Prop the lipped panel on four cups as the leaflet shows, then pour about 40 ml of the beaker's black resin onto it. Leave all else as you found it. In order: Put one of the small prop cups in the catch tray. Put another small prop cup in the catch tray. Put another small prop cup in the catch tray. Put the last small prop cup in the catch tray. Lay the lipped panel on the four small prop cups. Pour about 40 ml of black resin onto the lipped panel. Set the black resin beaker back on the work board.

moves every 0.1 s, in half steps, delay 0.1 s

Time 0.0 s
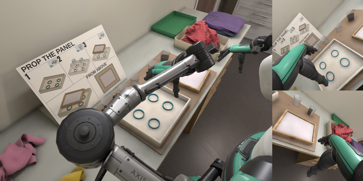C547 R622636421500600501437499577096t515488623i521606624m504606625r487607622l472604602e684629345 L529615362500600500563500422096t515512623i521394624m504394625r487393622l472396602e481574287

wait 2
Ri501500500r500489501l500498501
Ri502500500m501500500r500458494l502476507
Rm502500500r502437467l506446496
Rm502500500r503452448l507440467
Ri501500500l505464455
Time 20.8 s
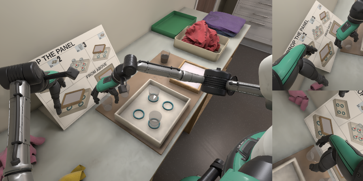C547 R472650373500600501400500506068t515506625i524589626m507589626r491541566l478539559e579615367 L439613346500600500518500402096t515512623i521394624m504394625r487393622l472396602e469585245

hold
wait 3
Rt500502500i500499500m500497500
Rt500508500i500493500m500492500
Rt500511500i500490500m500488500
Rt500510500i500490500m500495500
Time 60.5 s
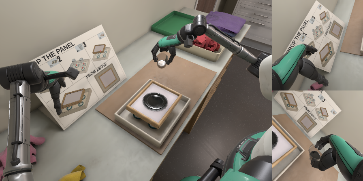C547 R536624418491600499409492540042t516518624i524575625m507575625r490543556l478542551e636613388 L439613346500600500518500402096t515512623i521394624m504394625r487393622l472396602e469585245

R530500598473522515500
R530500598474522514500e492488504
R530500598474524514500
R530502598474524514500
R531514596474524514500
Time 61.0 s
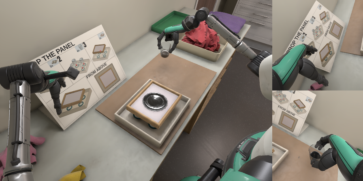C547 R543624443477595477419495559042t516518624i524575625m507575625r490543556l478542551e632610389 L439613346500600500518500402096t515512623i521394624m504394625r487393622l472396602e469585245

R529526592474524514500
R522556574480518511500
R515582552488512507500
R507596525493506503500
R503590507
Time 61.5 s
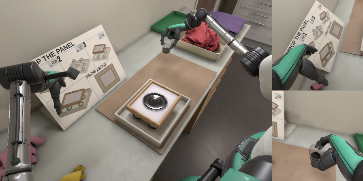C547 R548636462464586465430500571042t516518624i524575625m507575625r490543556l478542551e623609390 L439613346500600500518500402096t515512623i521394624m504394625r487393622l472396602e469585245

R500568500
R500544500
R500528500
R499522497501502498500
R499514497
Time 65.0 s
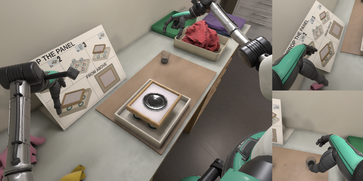C547 R552618465464586465431500572072t515503624i524590625m507590625r490540566l479539559e620597392 L439613346500600500518500402096t515512623i521394624m504394625r487393622l472396602e469585245

hold
hold
hold
hold
hold
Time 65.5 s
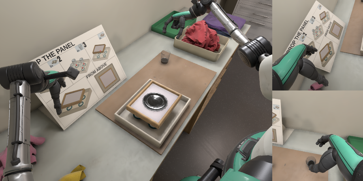C547 R552618465464586465431500572072t515503624i524590625m507590625r490540566l479539559e620597392 L439613346500600500518500402096t515512623i521394624m504394625r487393622l472396602e469585245

hold
hold
hold
hold
hold
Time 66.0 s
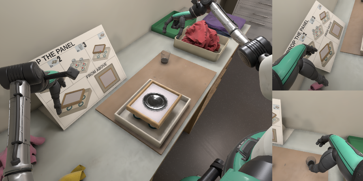C547 R552618465464586465431500572072t515503624i524590625m507590625r490540566l479539559e620597392 L439613346500600500518500402096t515512623i521394624m504394625r487393622l472396602e469585245

done
